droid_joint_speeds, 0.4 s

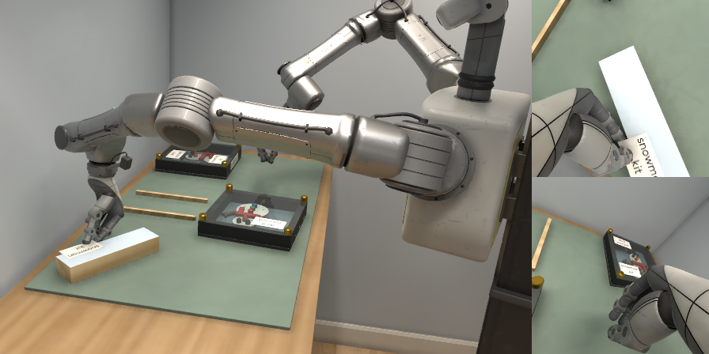R joints 114 64 -125 109 -114 47 -87, 620 -256 120, 0 1 -100, 97 -22 -1, 5, tips 17 40 134, 25 61 135, 7 62 136, -11 43 72. L joints 92 40 -121 44 -56 68 104, 743 322 52, 0 71 -71, -1 71 71, 0, tips 17 -40 134, 17 -61 136, 7 -47 80, -11 -43 71. Torso joints 653. Base. Camera -94 1113 635, 44 -83 -35, -87 -48 6

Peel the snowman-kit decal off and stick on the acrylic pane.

[0.00, 0.00, 0.00, 0.00, 0.00, 0.00, 0.00, 0.95, 0.000, 0.000, 0.000, 0.000, 0.000, 0.000, 0.000, 0.000, 0.000, 0.000, 0.000, 0.000, 0.00, 0.00, 0.00, 0.00, 0.00, 0.00, 0.00, 1.00, 0.002, -0.010, -0.002, 0.003, 0.007, -0.001, 0.000, -0.002, -0.013, 0.000, -0.002, -0.011, 0.000, 0.000, 0.000, 0.000]
